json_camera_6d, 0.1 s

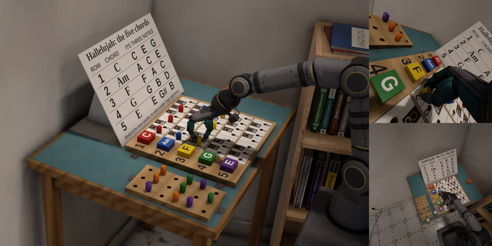R 43 46 1599, -7 85 52, -98 -16 12, 10, tips 12 27 104, 20 50 106, 6 49 105. Base. Camera 918, 7 -85 -52
{"arm": {"position": [0.043, 0.046, 1.599], "rotation": [-0.187, 0.505, -0.843, -0.980, -0.157, 0.123], "gripper": 0.010, "thumb": [0.012, 0.027, 0.104], "index": [0.020, 0.050, 0.106], "middle": [0.006, 0.049, 0.105]}, "base": [0.000, 0.000, 0.000]}

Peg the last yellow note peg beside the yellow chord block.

{"arm": {"position": [0.044, 0.047, 1.600], "rotation": [-0.187, 0.505, -0.843, -0.980, -0.157, 0.123], "gripper": 0.000, "thumb": [0.012, 0.034, 0.102], "index": [0.020, 0.047, 0.105], "middle": [0.006, 0.044, 0.103]}, "base": [0.000, 0.000, 0.000]}
